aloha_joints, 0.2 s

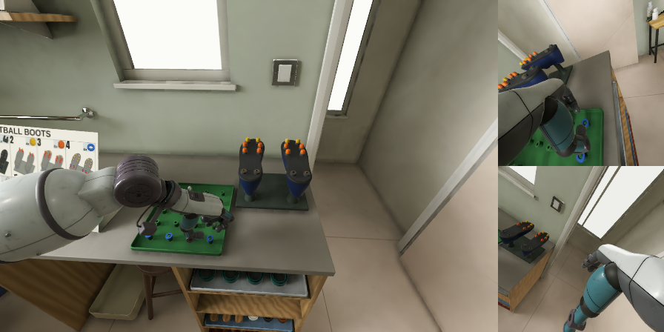R joints 105 82 -17 124 -85 110 -142, 469 -433 469, 0 0 -100, 100 0 0, 119, tips 21 -14 152, 30 130 154, 6 130 155. L joints 87 62 -63 130 74 -60 2, 569 134 37, 0 1 -100, -48 88 1, 16, tips 24 -33 133, 26 -84 135, 8 -55 93. Torso joints 368. Base. Head 3 36. Camera 244 5 514, 81 4 -59, 5 -100 0
[1.521, 1.085, -1.103, 2.263, 1.289, -1.040, 0.032, 0.14, 0.024, -0.033, 0.133, 0.026, -0.084, 0.135, 0.008, -0.055, 0.093, 1.832, 1.432, -0.294, 2.163, -1.475, 1.915, -2.472, 1.00, 0.021, -0.014, 0.152, 0.030, 0.130, 0.154, 0.006, 0.130, 0.155, 0.368, 0.000, 0.000, 0.000, 0.053, 0.628]

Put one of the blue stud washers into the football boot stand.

[1.502, 1.084, -1.110, 2.257, 1.269, -1.024, 0.027, 0.11, 0.024, -0.032, 0.133, 0.026, -0.084, 0.136, 0.008, -0.054, 0.093, 1.831, 1.432, -0.294, 2.163, -1.475, 1.914, -2.472, 1.00, 0.021, -0.014, 0.152, 0.030, 0.130, 0.154, 0.006, 0.130, 0.155, 0.368, 0.000, 0.000, 0.000, 0.053, 0.628]
